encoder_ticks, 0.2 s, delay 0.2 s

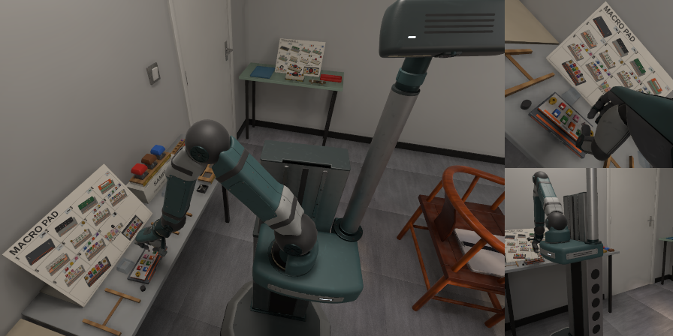R joints 94 35 126 -21 -3, 36 -497 833, -3 -5 -100, -4 -100 5, 7, tips 18 31 106, 18 63 108, 7 43 74. Torso joints 617. Base. Camera 491 -43 1691, -74 -13 -65, -18 98 1
3121,2442,3486,1810,2019,7,18,31,106,18,63,108,7,43,74,617,0,0,2048

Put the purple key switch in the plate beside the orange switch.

3123,2442,3485,1810,2018,7,18,31,106,18,63,107,6,44,74,617,-3,0,2047
